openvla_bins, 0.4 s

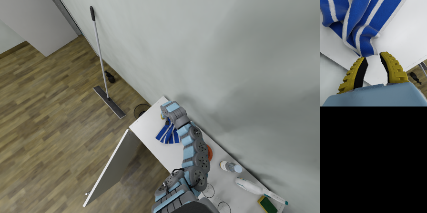R 50 88 956, 0 36 93, -97 24 -9, 37. Base. Head -25 69. Camera 1811, 0 -36 -93

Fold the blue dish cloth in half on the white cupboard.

128 133 140 128 127 128 99 128 128 128 128 128
